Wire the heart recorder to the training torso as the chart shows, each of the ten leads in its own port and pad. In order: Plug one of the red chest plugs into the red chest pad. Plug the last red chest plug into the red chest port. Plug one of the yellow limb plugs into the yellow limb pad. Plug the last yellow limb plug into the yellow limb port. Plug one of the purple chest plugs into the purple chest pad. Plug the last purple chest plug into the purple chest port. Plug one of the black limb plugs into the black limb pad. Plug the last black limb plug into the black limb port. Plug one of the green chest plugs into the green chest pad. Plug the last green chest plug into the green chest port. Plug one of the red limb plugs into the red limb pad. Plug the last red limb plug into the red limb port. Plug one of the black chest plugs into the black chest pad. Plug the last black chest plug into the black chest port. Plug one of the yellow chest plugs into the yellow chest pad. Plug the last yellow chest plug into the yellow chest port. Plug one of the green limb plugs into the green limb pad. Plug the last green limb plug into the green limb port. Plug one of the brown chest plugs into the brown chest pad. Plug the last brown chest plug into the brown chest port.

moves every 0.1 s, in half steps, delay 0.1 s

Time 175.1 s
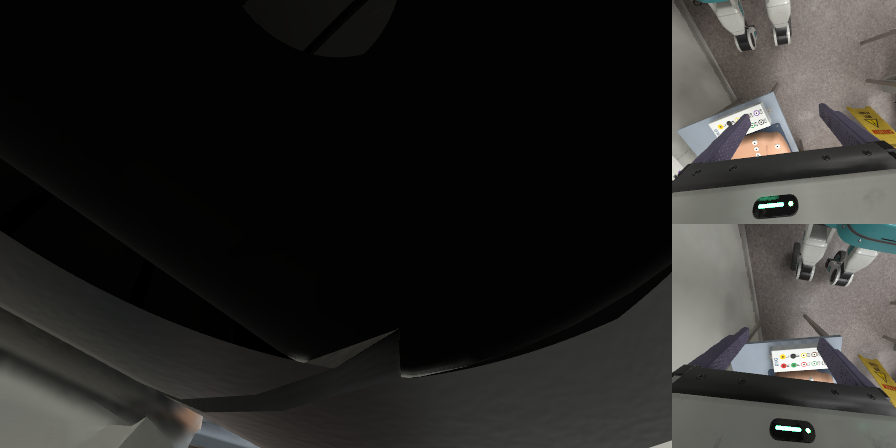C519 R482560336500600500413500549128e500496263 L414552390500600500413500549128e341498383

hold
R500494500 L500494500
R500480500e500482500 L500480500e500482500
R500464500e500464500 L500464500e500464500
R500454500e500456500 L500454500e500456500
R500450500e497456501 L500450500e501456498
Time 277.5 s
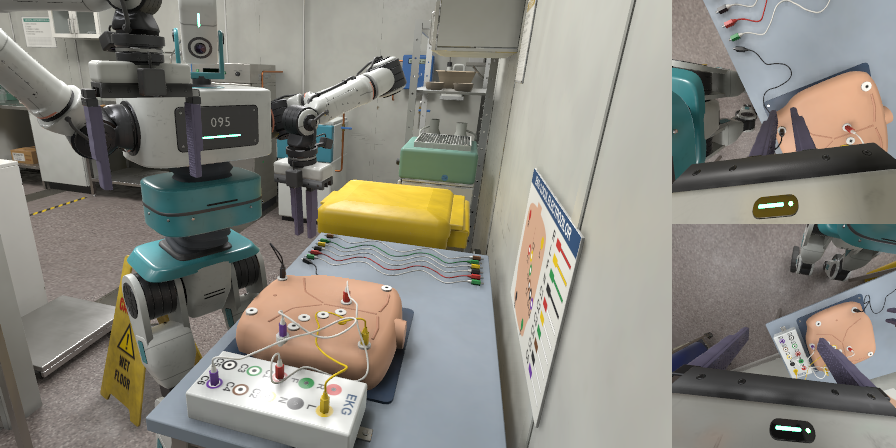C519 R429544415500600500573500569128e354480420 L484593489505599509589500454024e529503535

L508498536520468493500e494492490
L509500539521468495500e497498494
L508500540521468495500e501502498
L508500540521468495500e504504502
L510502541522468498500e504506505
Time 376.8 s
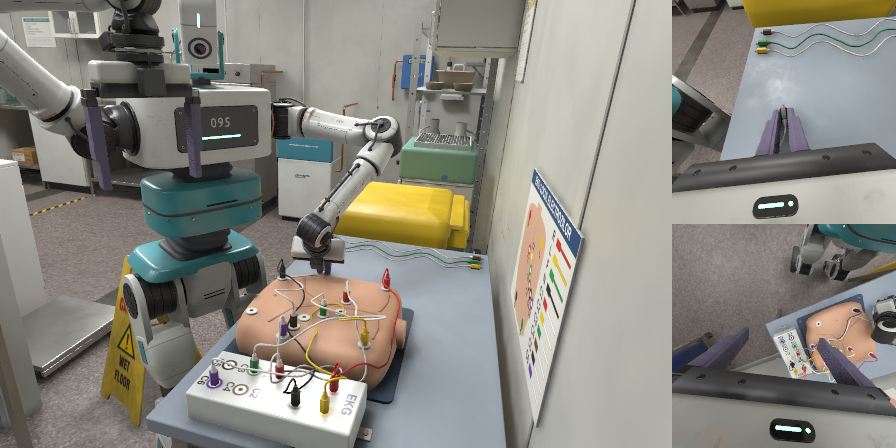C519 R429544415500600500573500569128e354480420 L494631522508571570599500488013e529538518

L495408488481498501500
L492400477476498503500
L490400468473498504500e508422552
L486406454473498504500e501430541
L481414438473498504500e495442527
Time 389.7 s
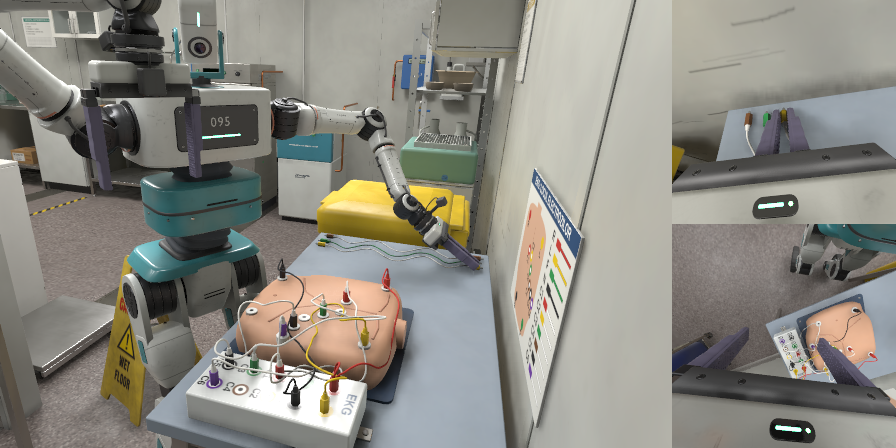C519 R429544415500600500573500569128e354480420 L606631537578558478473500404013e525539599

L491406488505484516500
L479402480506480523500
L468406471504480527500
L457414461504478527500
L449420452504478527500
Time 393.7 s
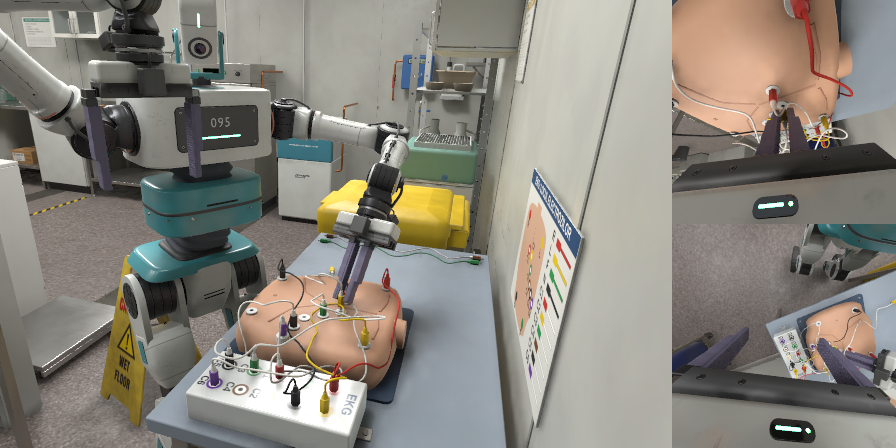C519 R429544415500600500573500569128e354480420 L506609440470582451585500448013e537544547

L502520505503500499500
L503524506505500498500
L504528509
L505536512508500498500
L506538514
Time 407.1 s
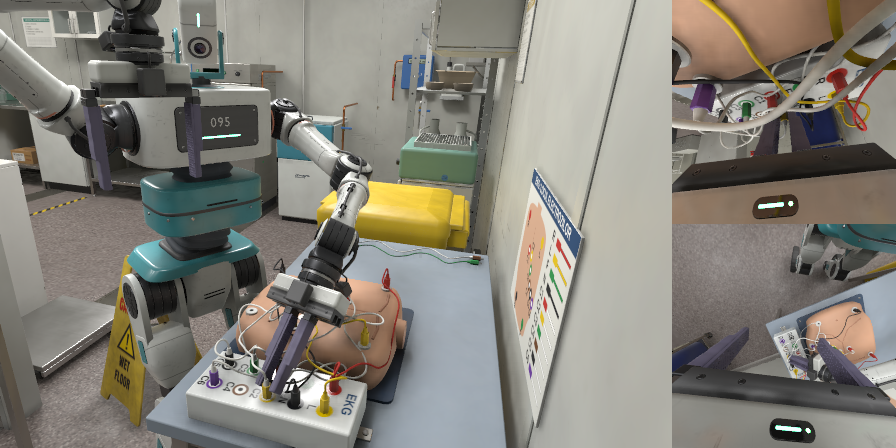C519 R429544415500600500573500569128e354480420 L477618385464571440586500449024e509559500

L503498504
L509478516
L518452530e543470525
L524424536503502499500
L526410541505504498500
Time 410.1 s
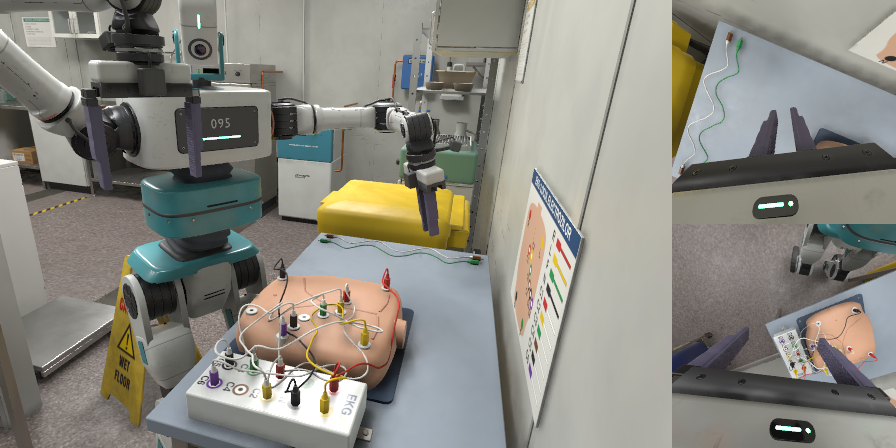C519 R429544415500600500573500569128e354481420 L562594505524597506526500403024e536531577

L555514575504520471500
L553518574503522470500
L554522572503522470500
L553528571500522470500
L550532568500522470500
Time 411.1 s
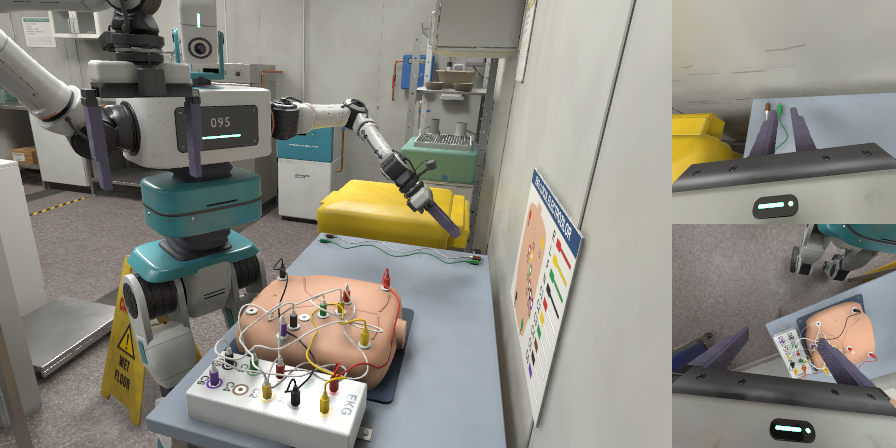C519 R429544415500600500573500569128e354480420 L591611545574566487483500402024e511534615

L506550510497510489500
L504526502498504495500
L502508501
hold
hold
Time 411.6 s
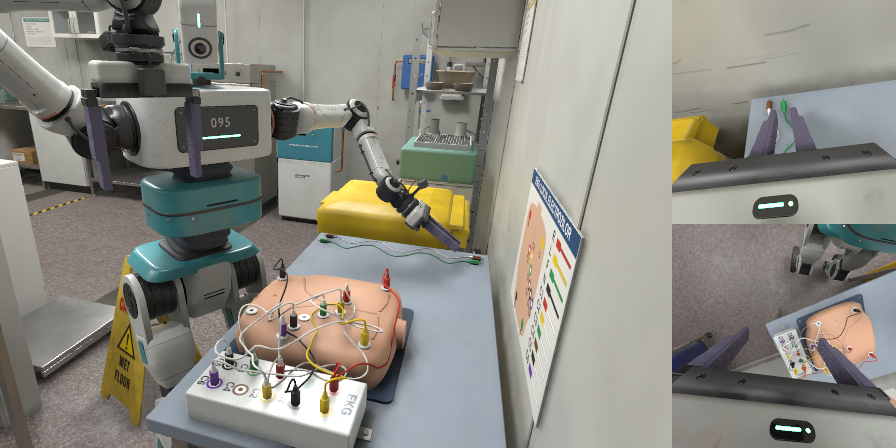C519 R429544415500600500573500569128e354480420 L593622549579557479474500403024e513535614

hold
hold
L499498497
hold
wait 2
L529506493500502500505
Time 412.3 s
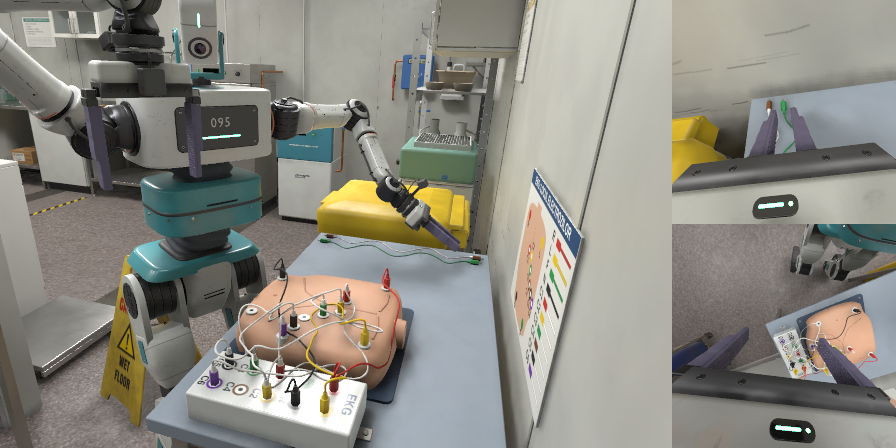C519 R429544415500600500573500569128e354480420 L593621548579557479474500403024e513535613

L558512486
L563518484
L552522487
L529528493
L508532498
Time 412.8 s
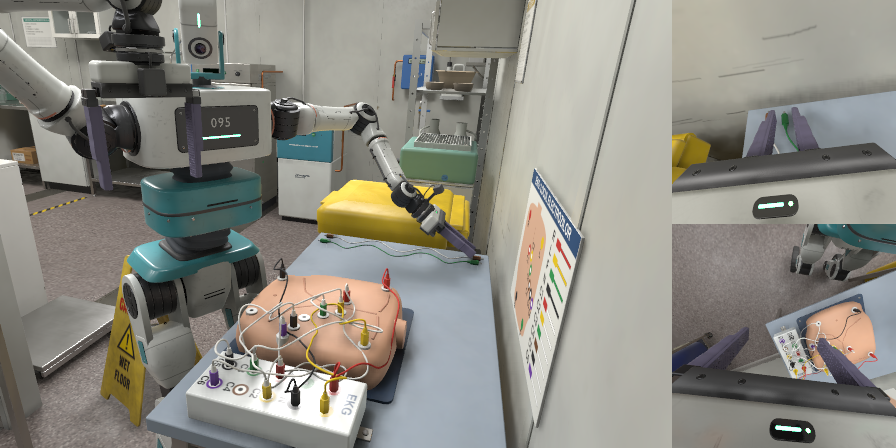C519 R429544415500600500573500569128e354480420 L606625545579557478473500404029e520537606

L502528501
L499522502
hold
L498504499
L500502500
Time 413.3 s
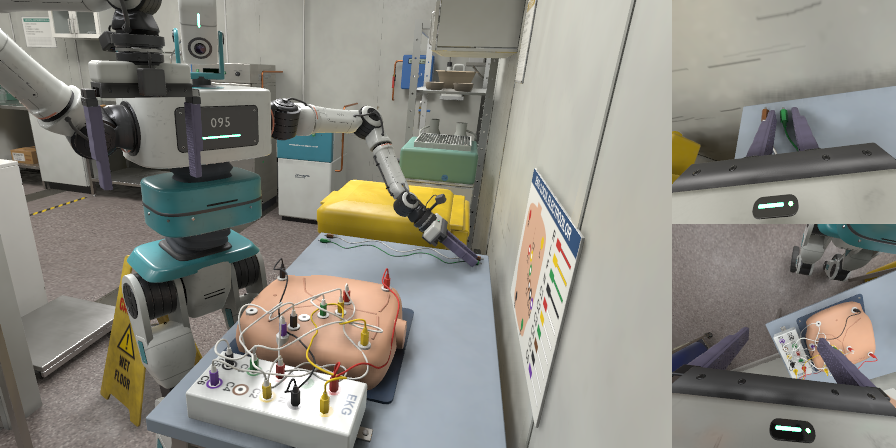C519 R429544415500600500573500569128e354480420 L607632545579557478474500404029e523539602

hold
L500502500500500500471
hold
hold
hold
L500496500
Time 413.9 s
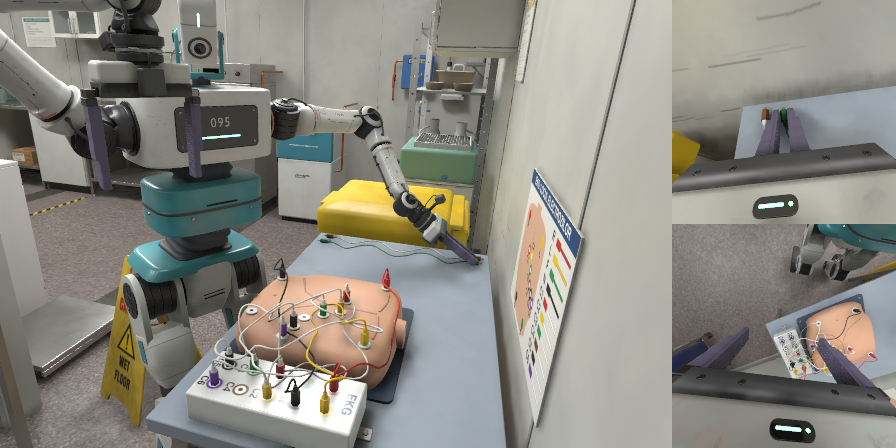C519 R429544415500600500573500569128e354480420 L607632545579557478474500404013e523539602

L500472500501498503500
L497442496502496505500
L489418492502492513500
L482406483504488518500
L469406474505486521500
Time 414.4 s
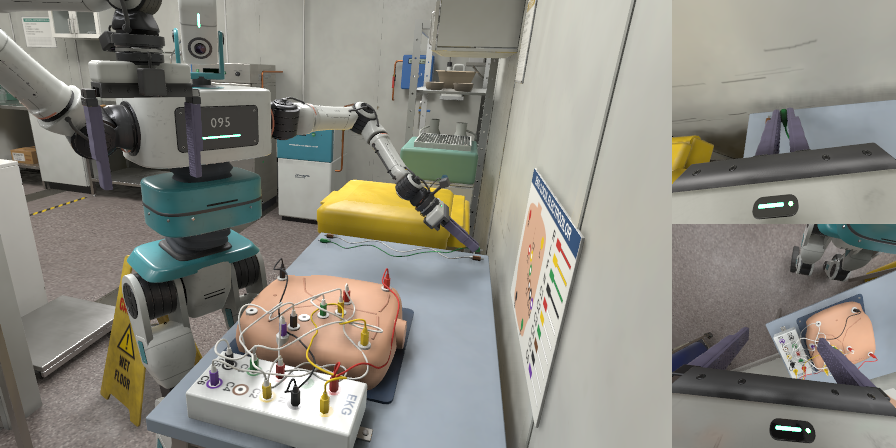C519 R429544415500600500573500569128e354480420 L605617544576563483479500402013e519536607

L456414467504486522500
L445424459504486522500
L434432453504486522500
L426440447504486522500
L422450442503484524500
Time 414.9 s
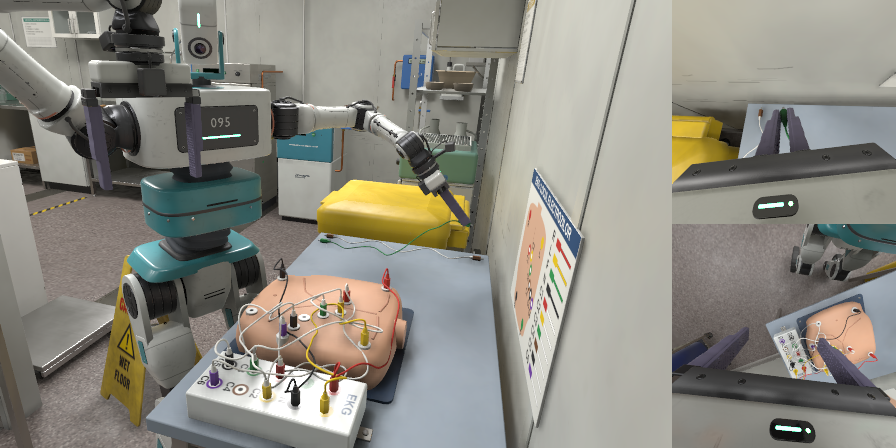C519 R429544415500600500573500569128e354480420 L591595533563578494491500400013e519534607

Re498500499 L419460440503484524500e544484440
L416468437501484523500
L414474436499484522500
L412480435500484525500
L412484435497482526500
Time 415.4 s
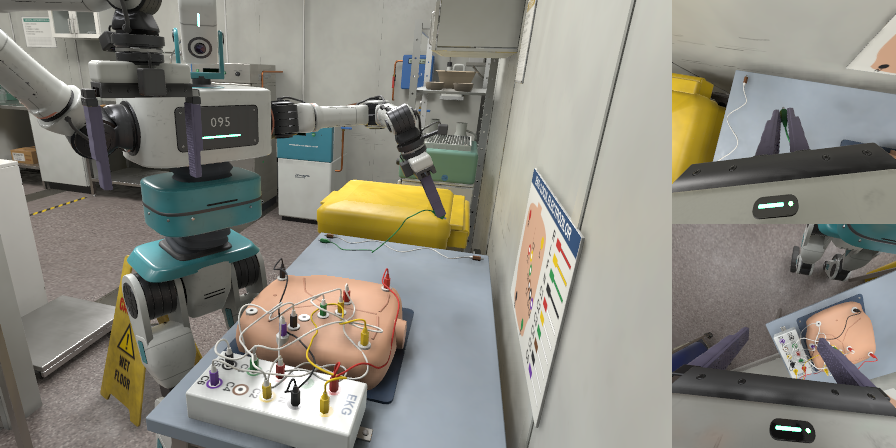C519 R429544415500600500573500569128e354480420 L567586516545589502506500400013e530531591

L411490434497482526500e526480421
L409494433497484523500e521480423
L410496431497484523500e516482427
L407498432494484524500
L407500432494484524500
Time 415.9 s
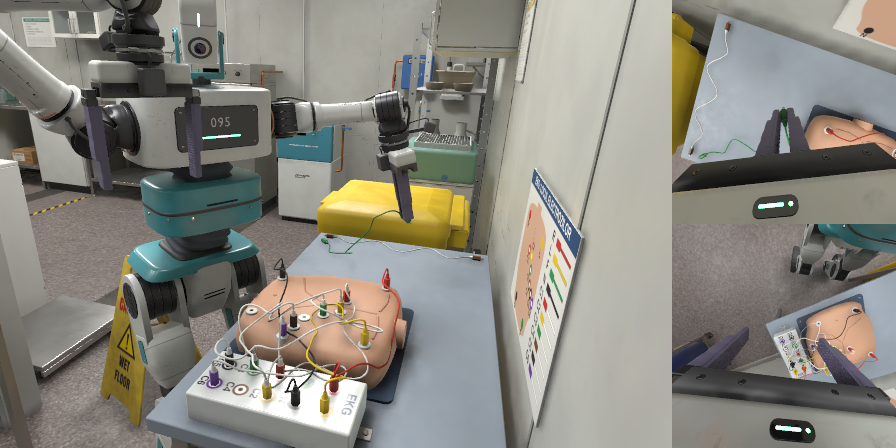C519 R429544415500600500573500569128e354480420 L542583497522597505522500402013e537525570

L407500432494486524500
L407500432491486525500
L409500433489484524500
L409502433489484524500e497502446
L407502432490484522500e495502445
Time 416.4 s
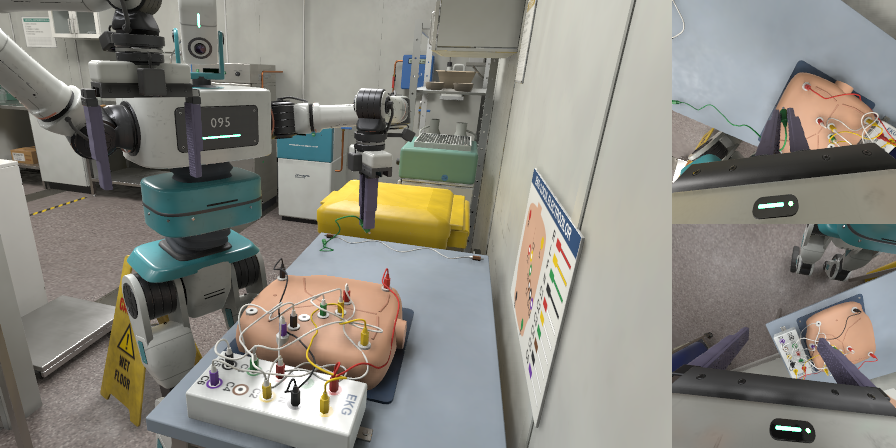C519 R429544415500600500573500569128e354480420 L516583479500600500536500407013e538526552

L407500432490484522500e493504446
L407500432488484523500
L408498430488484523500
L407498432488484523500
L407500432486484522500
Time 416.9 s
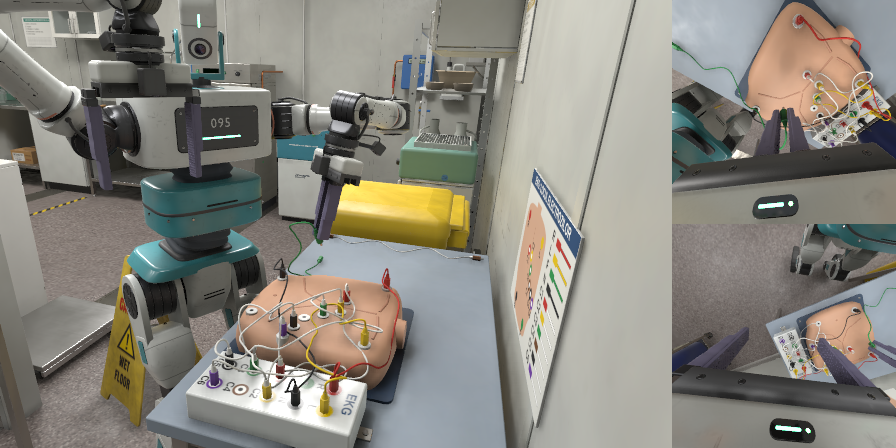C519 R429544415500600500573500569128e354481420 L490583459479597489550501413013e536527536

L407500432484484521500e485512456
L409504433484484521500
L419524440485484519500
L433548448485484519500
L454572466484486517500
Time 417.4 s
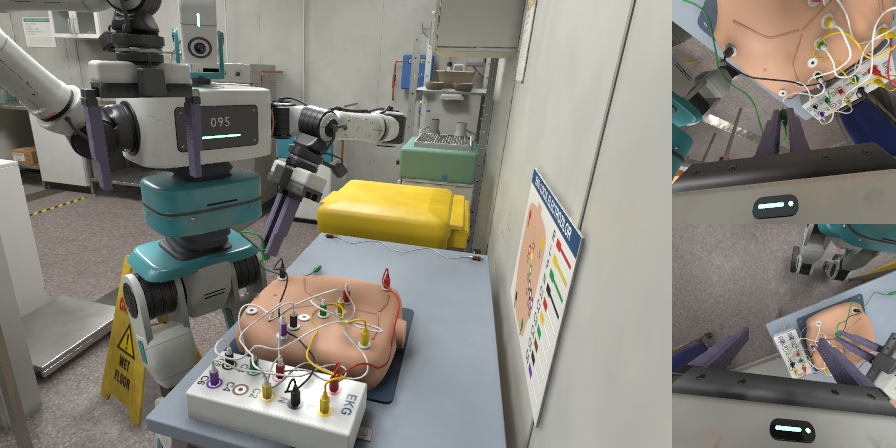C519 R429544415500600500573500569128e354480420 L466587442465589472563501422013e532533523

L477586483485488515500
L492578494488490509500e505552525
L498558499493494505500e503532520
L500532500
L502512501
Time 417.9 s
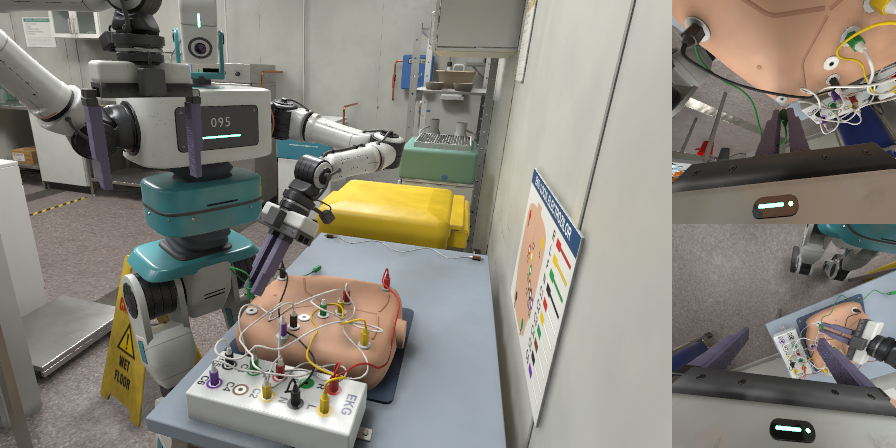C519 R429544415500600500573500569128e354480420 L461605438459582460569500428013e532547526

L502502501
hold
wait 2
L504508500
L507514499
L505516498
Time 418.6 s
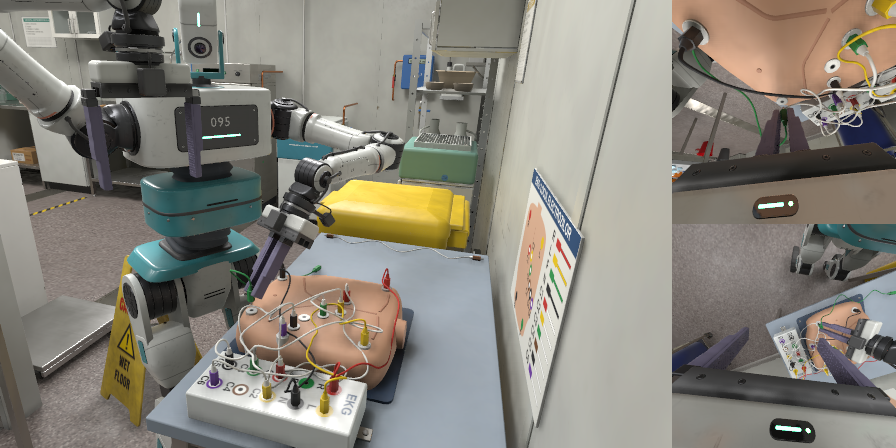C519 R429544415500600500573500569128e354480420 L461607438459582460569500428013e532548527

L501512498
L498508492
L493504483
L486502472
L482502465
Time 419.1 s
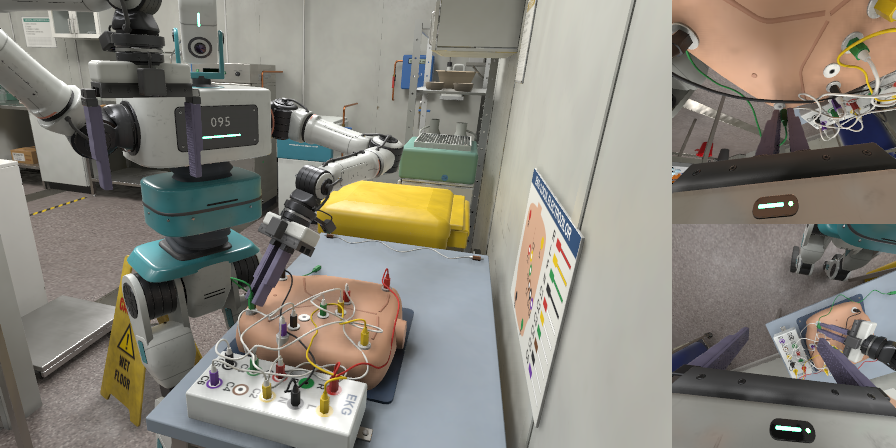C519 R429544415500600500573500569128e354480420 L461609436459582460569500428013e531550525

L488502475
L497498494
L502490513
L506482523
L509482530
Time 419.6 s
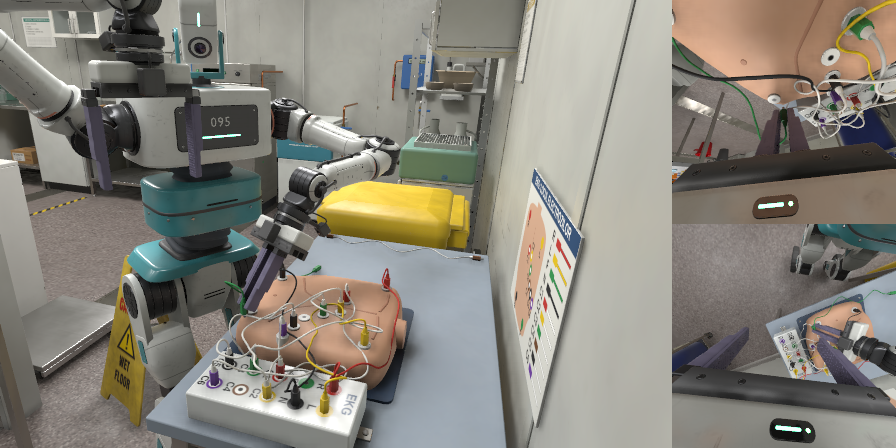C519 R429544415500600500573500569128e354480420 L459609432459582460569500428013e529550521

L512486533
L508492523
hold
hold
hold
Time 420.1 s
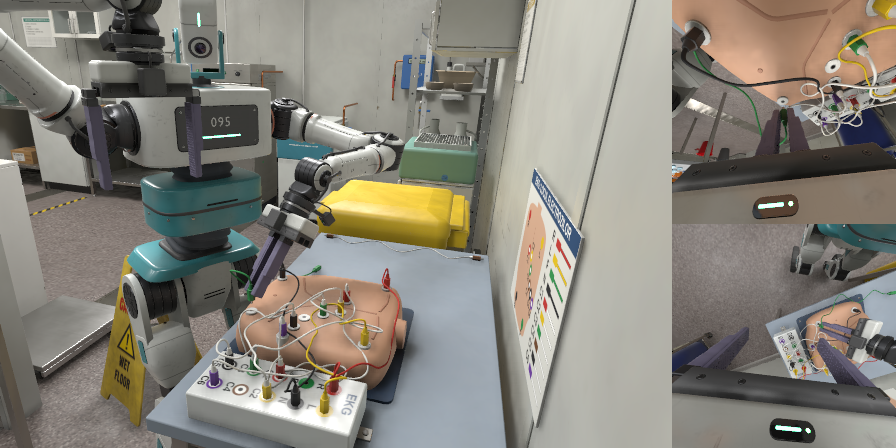C519 R429544415500600500573500569128e354480420 L461606438459582460569500428013e532549527

hold
hold
hold
L500502500
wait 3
L500510500
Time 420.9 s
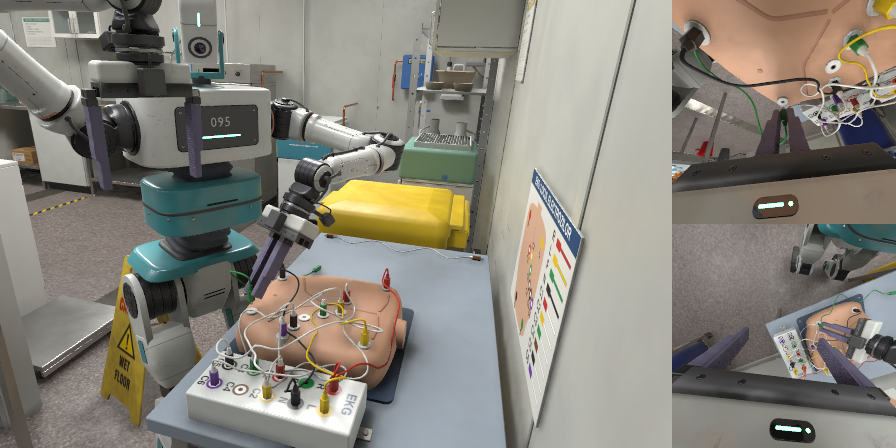C519 R429544415500600500573500569128e354480420 L461606438459582460569500428013e532549527

L500518500
L500516500
L500512500
L502512501
L501514503
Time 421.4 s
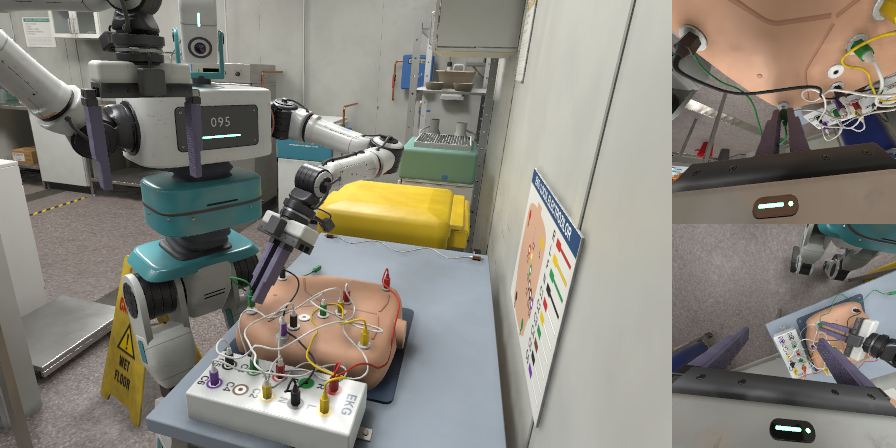C519 R429544415500600500573500569128e354480420 L461610438459582460569500428013e531551527

L501512503503500499500
hold
hold
L503514504e501496498
L503522506504500497500
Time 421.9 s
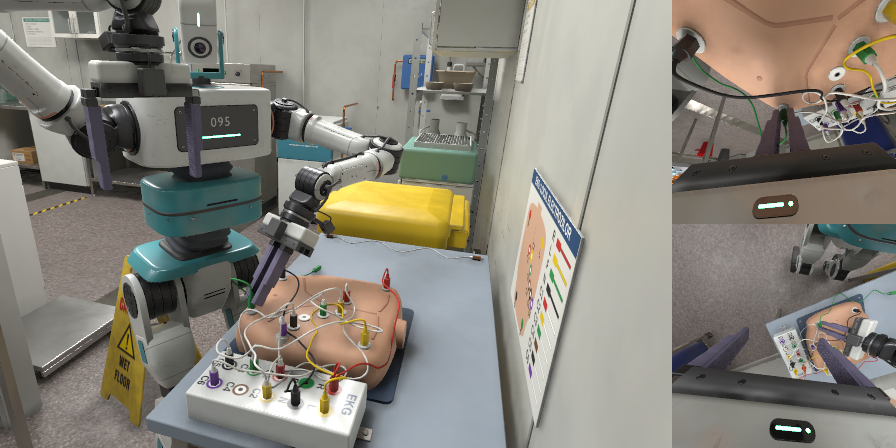C519 R429544415500600500573500569128e354480420 L461610438459582460569500428013e531551527

L505530507506500497500
L508534511509500496500
L508528511
L508526511507500495500
L504514505504500497500
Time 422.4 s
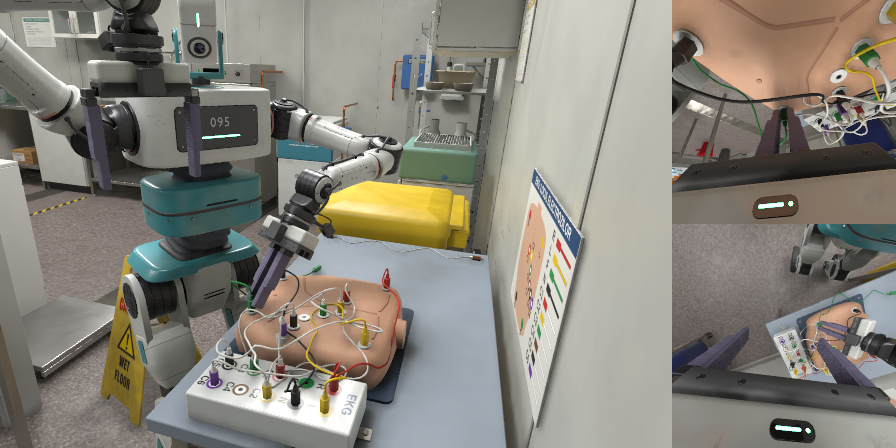C519 R428544415500600500573500569128e354480420 L461612438459582460569500428013e531551527

L500502500500500500500
L500498500
hold
hold
hold
hold
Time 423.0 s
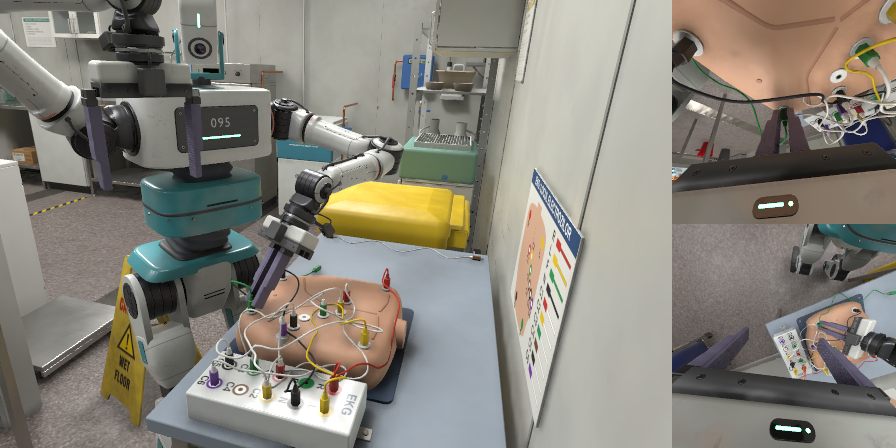C519 R429544415500600500573500569128e354480420 L461612438459582460569500428013e531551527

L500498500500500500511
hold
hold
hold
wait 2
L506488506
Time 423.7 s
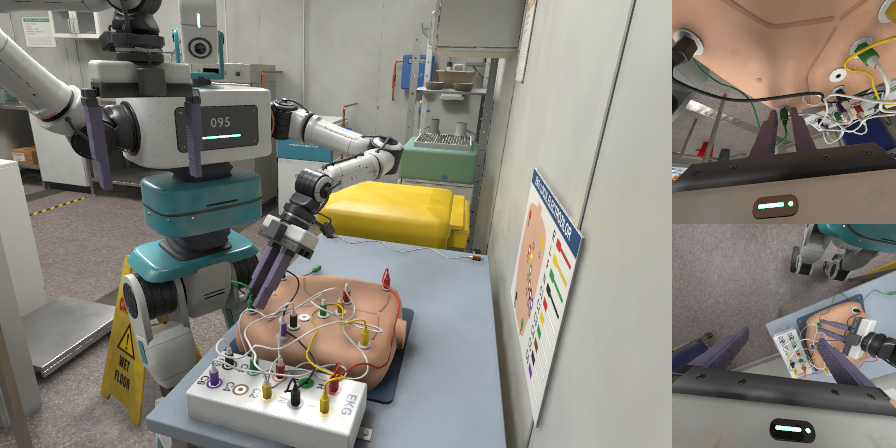C519 R429544415500600500573500569128e354480420 L461611438459582460569500428024e531551527

L515462515
L522440523506498494500
L524428527515496485500
L527436539523494478500
L523458562527492476500e500428487
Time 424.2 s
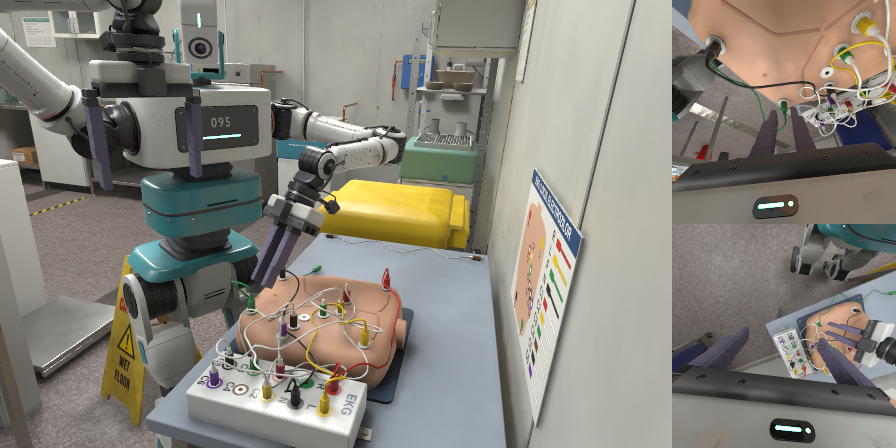C519 R429544415500600500573500569128e354480420 L466600443464586464570500429024e533543529

L524478579527492476500
L524488583527494476500
L523494585528494477500
L521498584528492477500
L520500586528492477500
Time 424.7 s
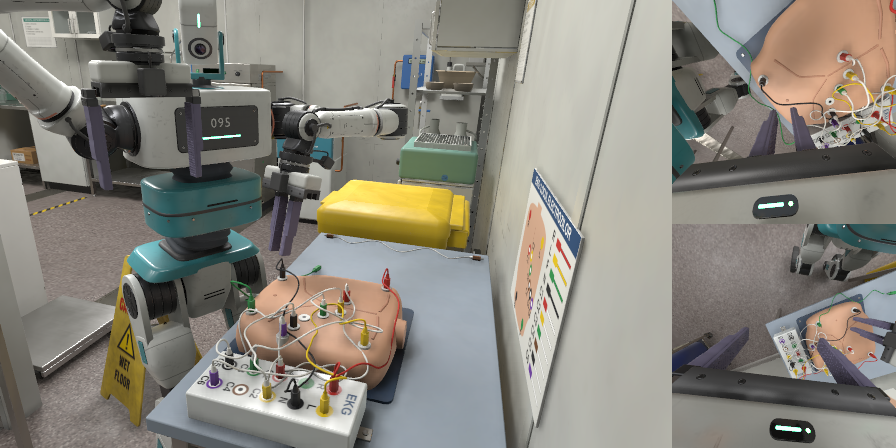C519 R429544415500600500573500569128e354481420 L472593463487598485575500434024e533528527

L520500586528494477500
L520502586530494478500e488470484
L519504583530492478500
L519510583530492478500
L519516583531492480500
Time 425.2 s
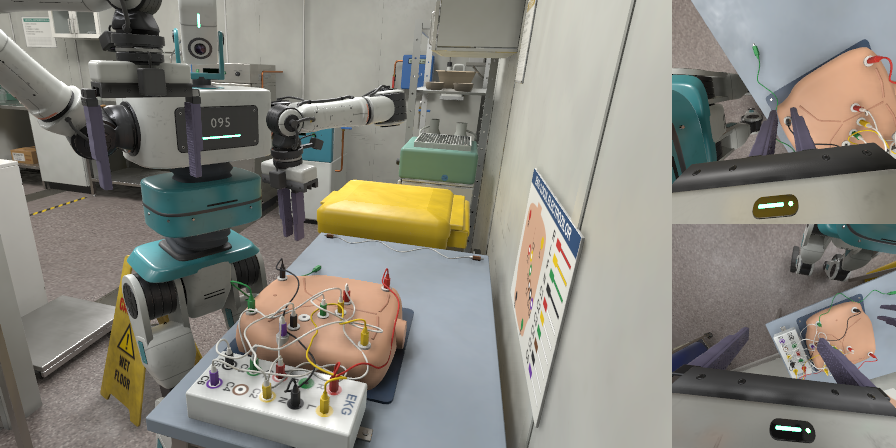C519 R429544415500600500573500569128e354480420 L478593486509599511580499440024e531520525

L518524580531492480500
L517534577531494480500
L516548568529494479500e483508464
L514560558529492479500e474508452
L512566545530492482500e471534448
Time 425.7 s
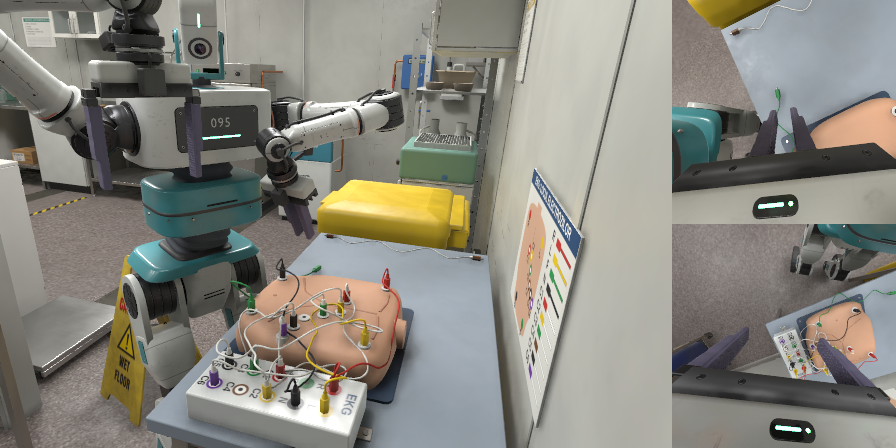C519 R429544415500600500573500569128e354480420 L482601508526588539584500445024e528522518

L508572532529492484500e469560447
L506570519524494485500
L502560510516498491500
L498540504507498495500
L500518500
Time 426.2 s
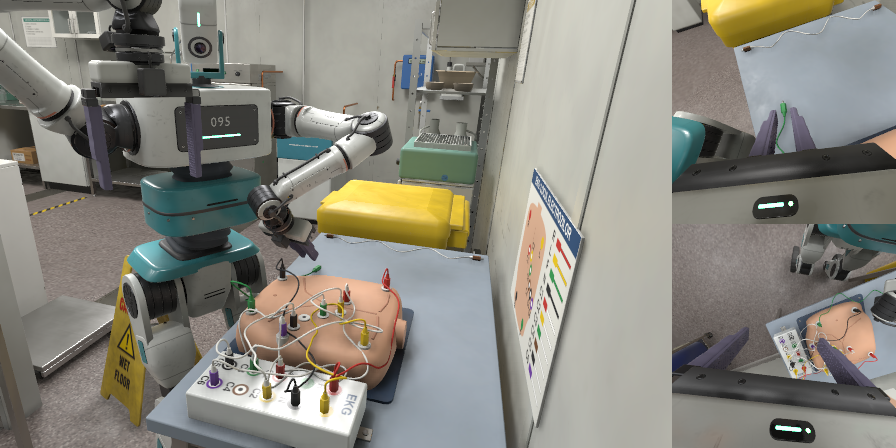C519 R429544415500600500573500569128e354480420 L485620516534571561587500451024e520536505

hold
L500500500
hold
hold
hold
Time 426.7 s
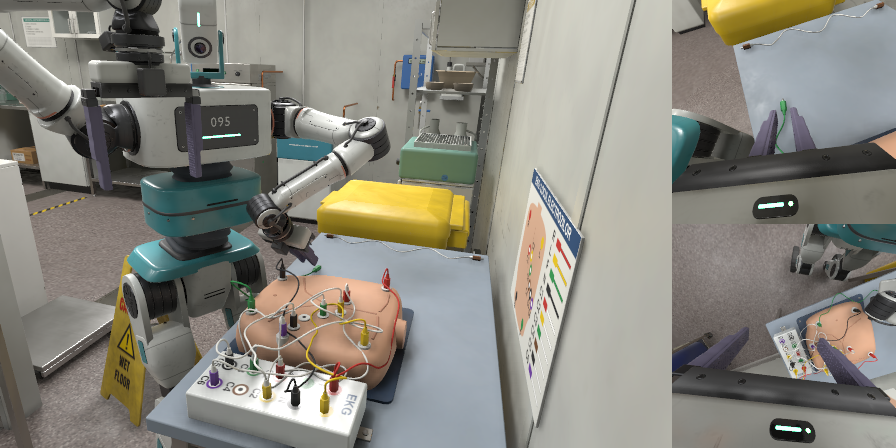C519 R429544415500600500573500569128e354480420 L485622516535571562587500451024e519537504

L498498499
hold
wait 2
L511516522500500500505
L523532542
L523536542
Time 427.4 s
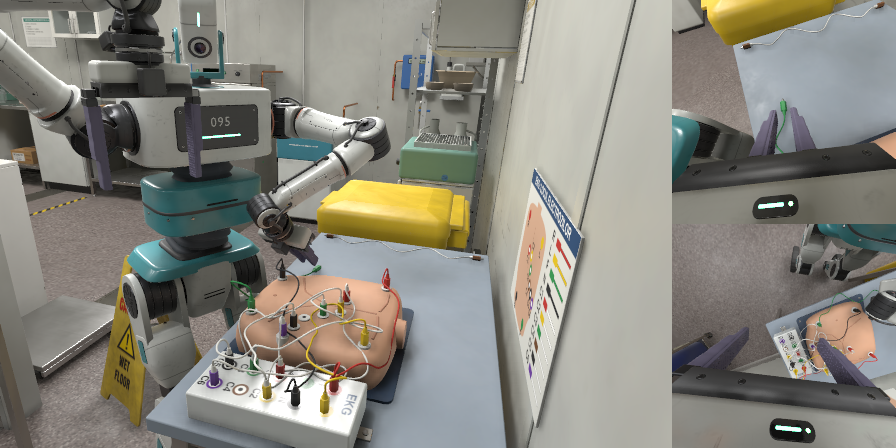C519 R429544415500600500573500569128e354480420 L485623518535571561587500451024e520538505

L514534528
L508530515
L503524506
L501512503
hold
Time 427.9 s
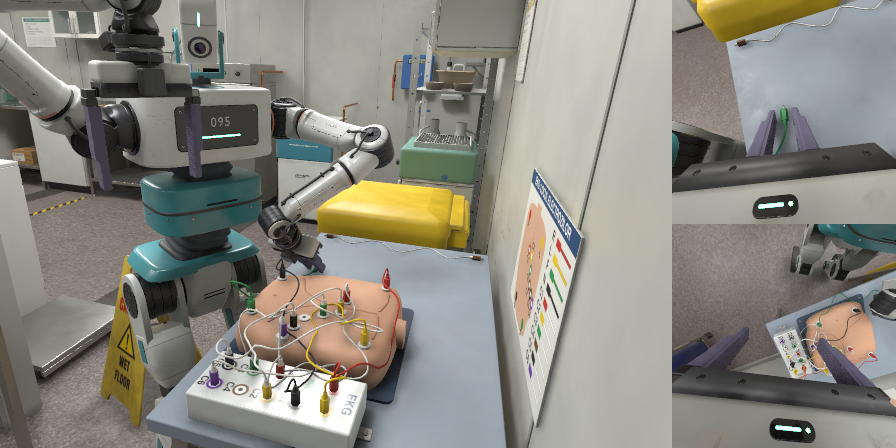C519 R429544415500600500573500569128e354480420 L489632525534571562587500451029e523543509

hold
L500502500500500500471
hold
hold
hold
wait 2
